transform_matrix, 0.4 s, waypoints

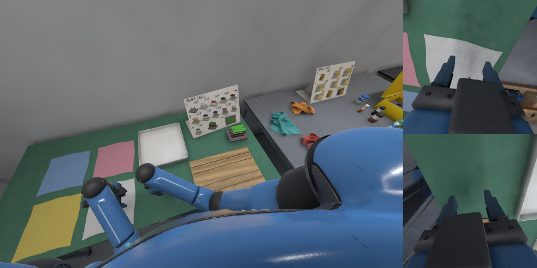R 339 133 913, 0 0 -100, 100 1 0, 60. L 339 317 913, 0 0 -100, -100 -1 0, 61. Base. Head -17 54. Camera 99 -23 1657, 56 -17 -81, -30 -95 0
right matrix: -0.006 1.000 0.001 0.339 1.000 0.006 0.002 0.133 0.002 0.002 -1.000 0.913; gripper: 0.060
left matrix: 0.007 -1.000 0.004 0.339 -1.000 -0.007 0.002 0.317 -0.002 -0.004 -1.000 0.913; gripper: 0.061
base: 0.000 0.000 0.000
head: -0.301 0.951

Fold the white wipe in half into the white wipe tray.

right matrix: -0.001 1.000 0.005 0.340 1.000 0.001 -0.001 0.134 -0.001 0.005 -1.000 0.912
left matrix: 0.007 -1.000 0.003 0.339 -1.000 -0.007 0.001 0.318 0.000 -0.003 -1.000 0.912
base: 0.009 0.100 -0.005
head: -0.303 0.951
